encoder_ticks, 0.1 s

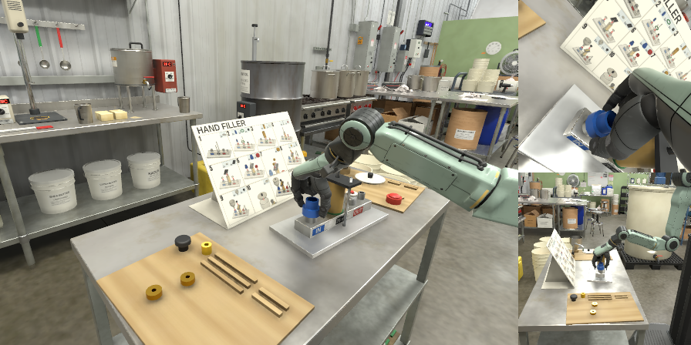R joints -14 -2 110 -17 -74 10, 553 68 87, 0 -18 -98, 100 1 0, 32, tips 18 20 149, 19 91 150, 8 52 83, -13 49 74. Torso joints 789. Base. Camera 121 613 437, 71 -60 -36, -64 -77 3
1887,2029,3298,1855,1206,2157,32,18,20,149,19,91,150,8,52,83,-13,49,74,789,0,0,2048

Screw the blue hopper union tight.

1922,2019,3309,1939,1238,2028,31,19,22,149,20,91,150,8,52,89,-13,49,78,789,0,0,2048
